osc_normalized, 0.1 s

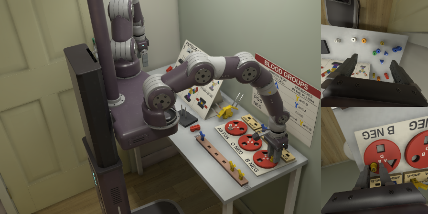R 499 -298 41, 0 0 -100, 2 100 0, 28. L 239 499 199, 0 0 -100, 0 100 0, 94. Base. Camera -316 -1201 1164, 28 76 -58, 91 -40 -8

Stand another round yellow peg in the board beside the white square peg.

[0.000, 0.000, 0.000, 0.000, 0.000, 0.000, 0.40, -0.004, 0.008, -0.022, 0.000, 0.000, 0.000, -1.00, 0.000, 0.000, 0.000]
